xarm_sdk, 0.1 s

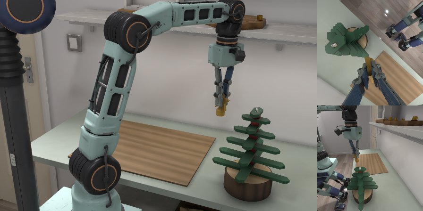R 426 -231 324, 1 1 -100, -84 54 0, 9. Base. Camera -661 -467 746, 85 36 -38, 39 -92 2
arm.set_servo_cartesian([426.5, -230.8, 323.7, -179.8, 0.6, -122.6])
arm.set_gripper_position(56)
base.move(0.0, 0.0, 0.0)

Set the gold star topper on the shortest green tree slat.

arm.set_servo_cartesian([430.1, -271.8, 357.8, -179.8, 0.3, -114.1])
arm.set_gripper_position(1)
